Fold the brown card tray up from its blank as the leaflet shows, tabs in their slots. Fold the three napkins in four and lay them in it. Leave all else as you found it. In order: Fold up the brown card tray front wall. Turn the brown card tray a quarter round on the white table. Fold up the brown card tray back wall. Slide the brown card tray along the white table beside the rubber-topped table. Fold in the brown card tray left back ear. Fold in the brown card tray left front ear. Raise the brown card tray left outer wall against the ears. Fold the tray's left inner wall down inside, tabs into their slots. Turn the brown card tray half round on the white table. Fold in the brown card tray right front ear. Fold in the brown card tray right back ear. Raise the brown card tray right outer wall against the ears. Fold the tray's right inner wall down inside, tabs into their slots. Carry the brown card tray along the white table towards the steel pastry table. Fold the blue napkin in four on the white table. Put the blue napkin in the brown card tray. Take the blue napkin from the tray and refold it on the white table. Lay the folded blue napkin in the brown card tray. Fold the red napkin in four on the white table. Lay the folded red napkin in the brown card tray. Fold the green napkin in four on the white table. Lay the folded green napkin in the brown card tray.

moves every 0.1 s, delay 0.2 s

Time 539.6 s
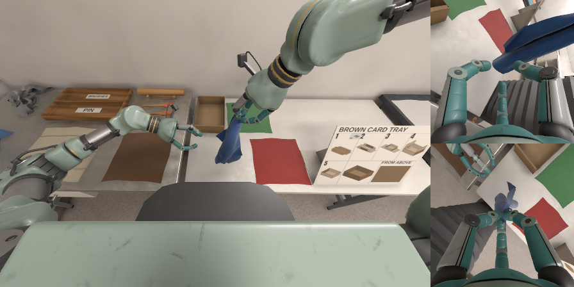C557 R520574322467593518593529523001t500491646i505505647m492503647e599490289 L481618333588547498547412492045t500531646i527484646m473485646e381589283 E500557

R501499499500501500500
hold
hold
hold
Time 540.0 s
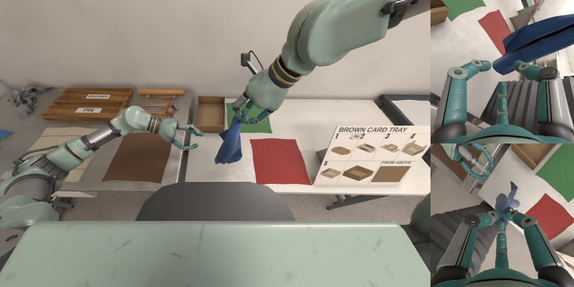C557 R520574322466592517594531516001t500491646i505505647m492503647e596485287 L481618333589546498546412492045t500531646i527484646m473485646e381590283 E500557

hold
hold
hold
hold
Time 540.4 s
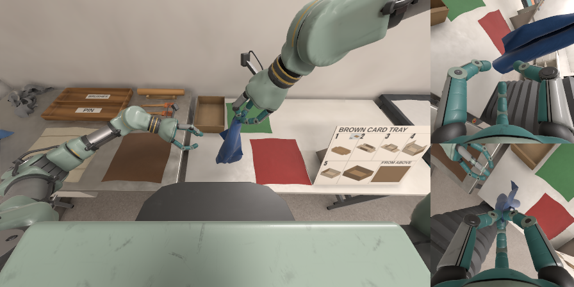C557 R520574321467593518594531515001t500491646i505505647m492503647e596485287 L482618333589546498546412492045t500531646i527484646m473485646e381590283 E500557

hold
hold
hold
hold
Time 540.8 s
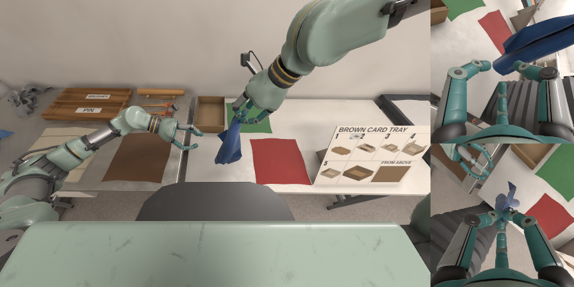C557 R520574321467593518594531515001t500491646i505505647m492503647e596485287 L481618333589546498546412492045t500531646i527484646m473485646e381590283 E500557

hold
hold
hold
hold
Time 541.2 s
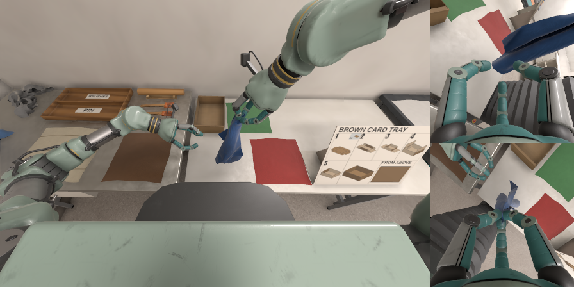C557 R520574321467593518594531515001t500491646i505505647m492503647e596485287 L481618333589546498546412492045t500531646i527484646m473485646e381590283 E500557

hold
hold
hold
hold
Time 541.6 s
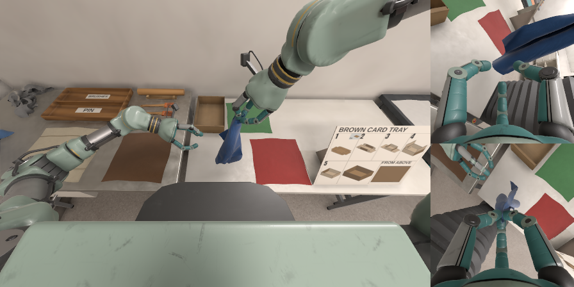C557 R520574321467593518594531515001t500491646i505505647m492503647e596485287 L481618333589546498546412492045t500531646i527484646m473485646e381590283 E500557

hold
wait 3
L508498503
L515498506
L522497510500500499500
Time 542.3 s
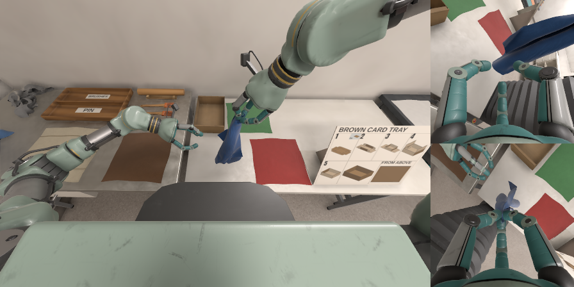C557 R520574321467593518594531515001t500491646i505505647m492503647e596485287 L481618333589546498546412492045t500531646i527484646m473485646e381590283 E500557

L524497511
L524498510501500498500
L523499509
L522501506
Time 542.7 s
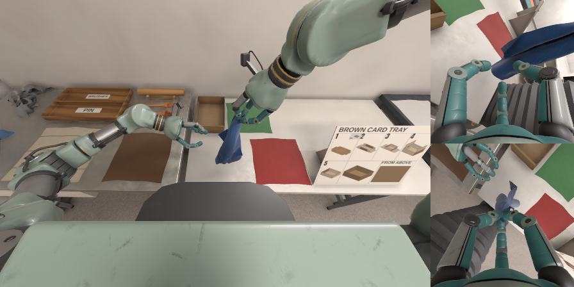C557 R520574322467593518594531515001t500491646i505505647m492503647e596485287 L487617336589546498545411493045t500531646i527484646m473485646e385591287 E500557

L522502503
L521504500
L521505498
L521506498
